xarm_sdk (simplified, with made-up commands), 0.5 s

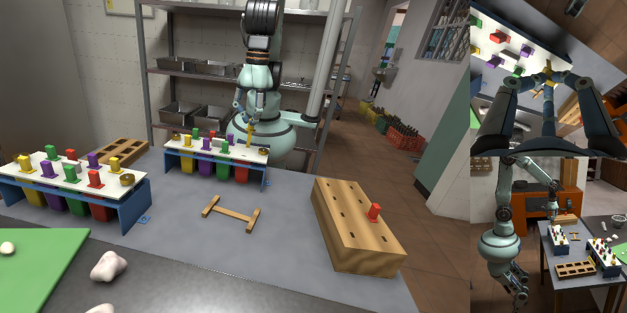R 327 38 184, 1 1 -100, -10 100 1, 9, tips 0 -12 145, 12 7 146, -11 6 146. Base. Camera 947 177 383, -86 -24 -45, -31 95 8
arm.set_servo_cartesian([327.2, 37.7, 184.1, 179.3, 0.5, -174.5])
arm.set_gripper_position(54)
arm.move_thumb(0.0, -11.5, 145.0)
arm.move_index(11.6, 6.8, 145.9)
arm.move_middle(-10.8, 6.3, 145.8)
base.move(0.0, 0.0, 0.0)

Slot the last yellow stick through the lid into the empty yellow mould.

arm.set_servo_cartesian([326.7, 36.4, 151.9, 178.7, 0.5, -173.8])
arm.set_gripper_position(0)
arm.move_thumb(0.0, -2.8, 140.6)
arm.move_index(-5.4, -0.5, 135.9)
arm.move_middle(6.0, 0.8, 135.9)
base.move(-0.1, -0.2, 0.0)
